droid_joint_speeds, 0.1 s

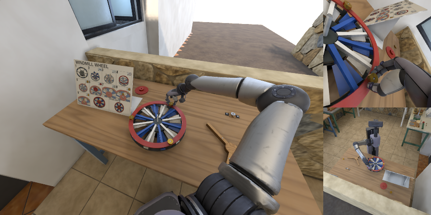R joints 148 59 17 96 -51 -37 -23, 525 -296 88, -2 -1 -100, 88 48 -2, 16, tips 12 24 104, 20 53 105, 5 52 105, -8 34 49. Torso joints 686. Base. Head -26 46. Camera 122 -38 540, 63 -30 -72, -43 -90 0

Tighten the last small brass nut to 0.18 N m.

[0.03, -1.66, -0.95, 0.40, 0.00, 1.08, 2.35, 0.98, 0.000, 0.000, 0.000, 0.000, 0.000, 0.000, 0.000, 0.000, 0.000, 0.000, 0.000, 0.000, -0.002, 0.000, 0.000, 0.00, 0.00, 0.00]
